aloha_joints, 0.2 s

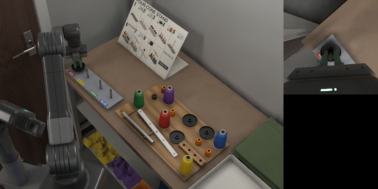R joints -25 57 58 0 65 0, 671 212 49, 0 0 -100, 42 -91 0, 17. Torso joints 418. Base. Camera -595 -490 1469, 63 18 -76, 28 -96 1
[-0.435, 1.003, 1.004, -0.001, 1.131, 0.001, 0.16, 0.418, 0.000, 0.000, 0.000]

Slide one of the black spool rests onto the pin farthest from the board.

[-0.436, 1.019, 1.010, -0.001, 1.108, 0.002, 0.11, 0.418, 0.000, 0.000, 0.000]
